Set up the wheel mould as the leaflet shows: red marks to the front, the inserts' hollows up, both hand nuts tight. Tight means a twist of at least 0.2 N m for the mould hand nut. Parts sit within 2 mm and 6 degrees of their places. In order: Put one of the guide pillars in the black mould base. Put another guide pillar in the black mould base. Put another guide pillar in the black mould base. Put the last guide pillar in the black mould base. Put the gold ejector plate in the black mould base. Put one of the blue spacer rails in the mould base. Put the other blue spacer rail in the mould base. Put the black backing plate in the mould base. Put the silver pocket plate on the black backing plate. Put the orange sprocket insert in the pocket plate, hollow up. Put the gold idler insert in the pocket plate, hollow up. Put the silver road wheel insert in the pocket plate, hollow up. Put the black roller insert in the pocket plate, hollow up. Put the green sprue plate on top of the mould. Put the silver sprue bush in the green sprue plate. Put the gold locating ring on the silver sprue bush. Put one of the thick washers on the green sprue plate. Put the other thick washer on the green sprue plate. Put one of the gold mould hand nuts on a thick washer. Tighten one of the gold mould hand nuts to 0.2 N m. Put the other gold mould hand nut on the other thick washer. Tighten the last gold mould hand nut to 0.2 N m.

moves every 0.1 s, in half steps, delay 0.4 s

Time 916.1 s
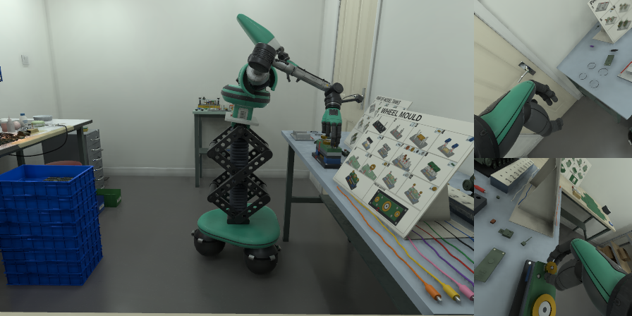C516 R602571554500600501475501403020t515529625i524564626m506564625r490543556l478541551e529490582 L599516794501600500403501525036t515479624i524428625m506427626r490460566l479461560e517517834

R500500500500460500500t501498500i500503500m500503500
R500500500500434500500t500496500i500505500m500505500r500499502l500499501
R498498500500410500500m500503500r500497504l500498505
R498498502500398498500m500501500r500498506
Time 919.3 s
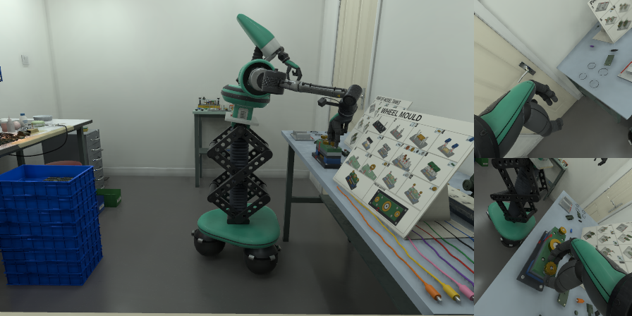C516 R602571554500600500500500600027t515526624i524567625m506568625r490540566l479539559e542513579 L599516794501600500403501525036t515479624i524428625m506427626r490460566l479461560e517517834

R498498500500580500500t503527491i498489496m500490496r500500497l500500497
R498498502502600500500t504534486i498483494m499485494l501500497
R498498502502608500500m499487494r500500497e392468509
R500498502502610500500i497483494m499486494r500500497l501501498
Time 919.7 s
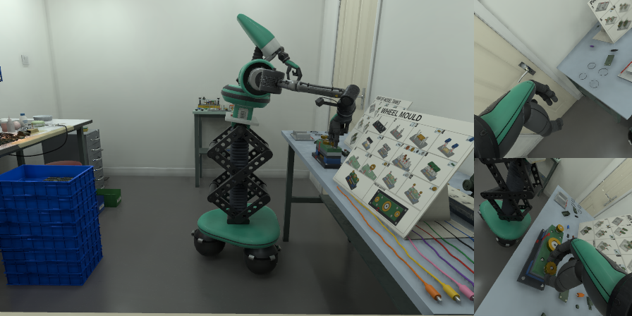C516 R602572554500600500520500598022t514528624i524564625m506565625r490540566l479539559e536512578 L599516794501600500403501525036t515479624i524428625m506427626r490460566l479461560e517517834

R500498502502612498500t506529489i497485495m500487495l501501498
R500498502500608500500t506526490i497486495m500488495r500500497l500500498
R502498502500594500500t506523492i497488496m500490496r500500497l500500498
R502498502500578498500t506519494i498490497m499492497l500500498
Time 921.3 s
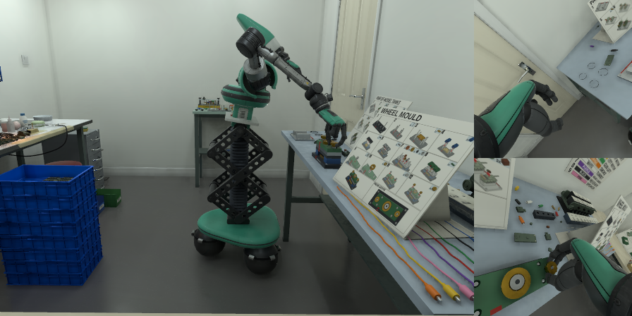C516 R602572554499600501556501417019t514530624i524564625m506564625r490543556l478542551e517477588 L599516794501600500403501525036t515479624i524428625m506427626r490460566l479461560e517517834

R500500502502558502500t505515496
R500500502t505514496i499493498m499495498
Rt505515496i499492498m499494498
R500498502500502502500t504516495i499491497
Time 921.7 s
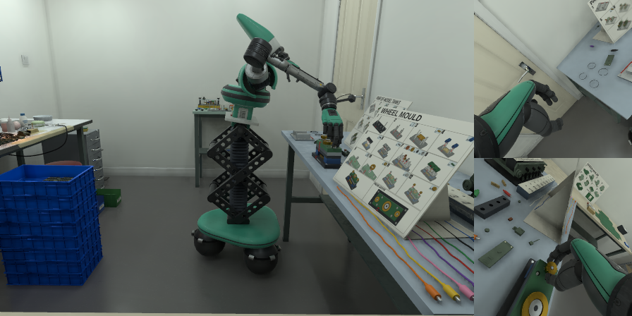C516 R602572554501600500486500401019t513529624i524563625m507564625r490543556l478542551e527488582 L599516794501600500403501525036t515479624i524428625m506427626r490460566l479461560e517517834

hold
hold
Rt503513497i498492498
R502498500502498500500t501506499i499496499m500498499
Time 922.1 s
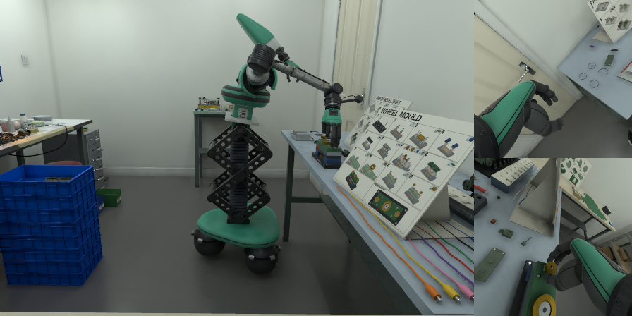C516 R602572554500600500476500403019t515529624i524564625m506564625r490543556l478542551e528491581 L599516794501600500403501525036t515479624i524428625m506427626r490460566l479461560e517517834

Rt500499500i500501500m500501500
R500500500500494498500
R500500500500474498500t501499500i500502500m500502500
R500498500500448500500t501498500i500502500m500502500
R500498500500420500500t500496500i500504500m500504500
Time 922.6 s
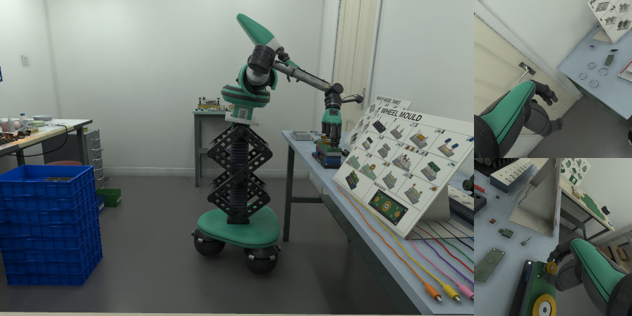C516 R602572554500600501476500403020t514529624i524564625m505564625r490543556l478542551e528491581 L599516794501600500403501525036t515479624i524428625m506427626r490460566l479461560e517517834

R498500502500400500500t500496500i500504500m500504500r500498504l501498502
R498500502500394498500m501503500r500499504l501497503
R498500502500398498500r500498507l500498505
R498498500500418498500e493462524
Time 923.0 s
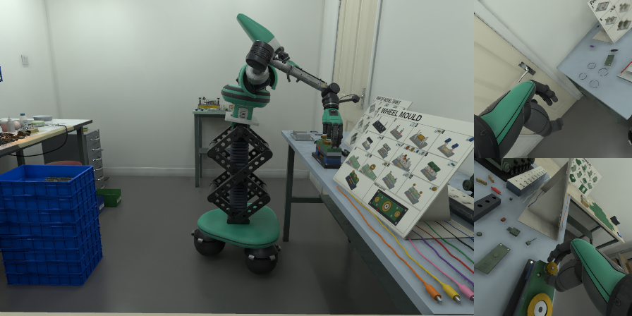C516 R602572554500600501503501400025t515527624i524566625m505567625r490543556l478542551e523483584 L599516794501600500403501525036t515479624i524428625m506427626r490460566l479461560e517517834

R498498498500440498500r500500504l500500502
R500498496498452498500r500500502l501500502
R500496494498458498500r500500502e464538487
R498498498500456498500
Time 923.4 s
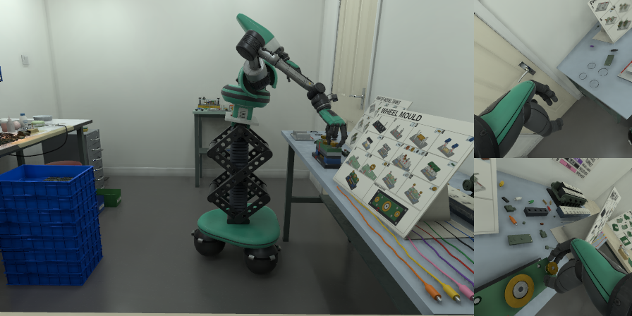C516 R602572555499600501571502429032t515523624i524570625m506570625r490541562l478539555e517474590 L599516794501600500403501525036t515479624i524428625m506427626r490460566l479461560e517517834

R498500500500448500500r500500501l500500502
R500502500500440500500r500500501
R502502502500436500500
R502500502500424500500
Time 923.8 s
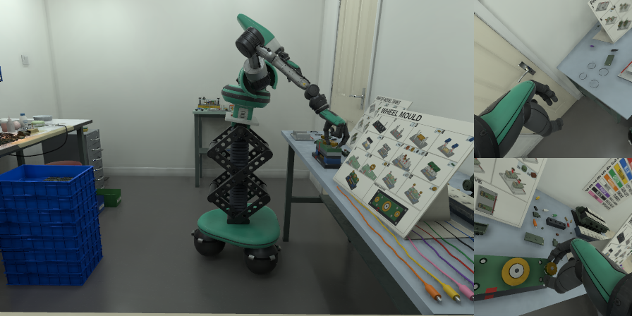C516 R602571554500600500591500458032t515523624i524570625m506570625r490540565l479539558e511481588 L599516794501600500403500525036t515479624i524428625m506427626r490460566l479461560e517517834

R500498500498406500500
R500498500498394498500
R500500498498390498500
R500500498498390500500
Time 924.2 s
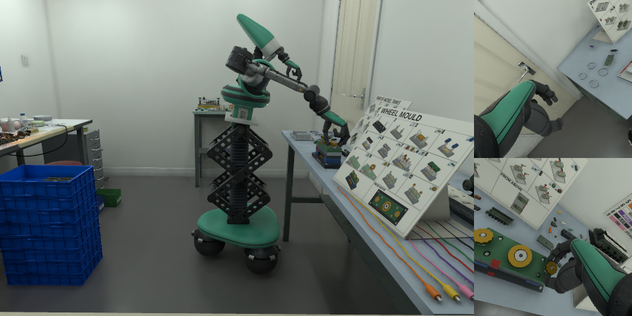C516 R602572554499600501600501502032t515523624i524570625m506570625r490540566l478539559e506498584 L599516794501600500403501525036t515479624i524428625m506427626r490460566l479461560e517517834

R500500498498390502500
R500502498498396502500
R498502500498410502500
R498502500498438502500
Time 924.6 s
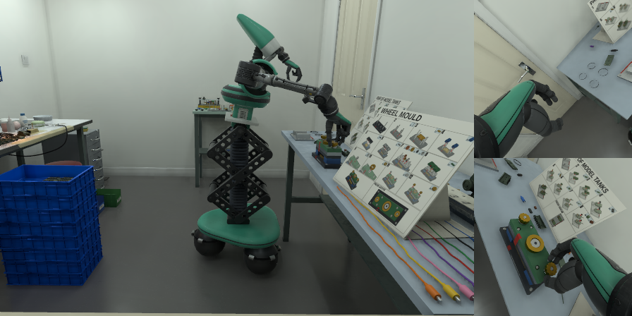C516 R602571554501600500570499572032t515523624i524570625m506570625r490541566l478539559e522508579 L599516794501600500403501525036t515479624i524428625m506427626r490460566l479461560e517517834

R498500498500470502500
hold
R498502500
R498502500498502502500
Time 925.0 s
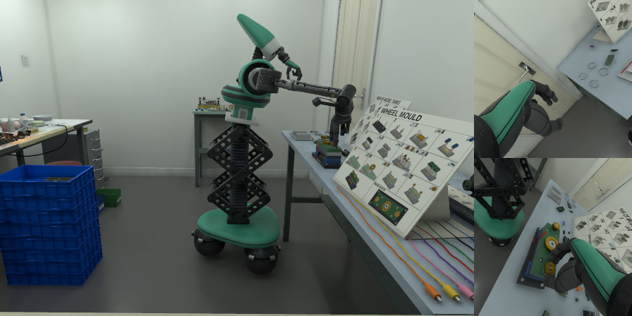C516 R602571554501600501506499600032t515523624i524570625m506570625r490541566l478539559e540513579 L599516794501600500403501525036t515479624i524428625m506427626r490460566l479461560e517517834

hold
hold
Rt500505500i500495500m500495500
hold
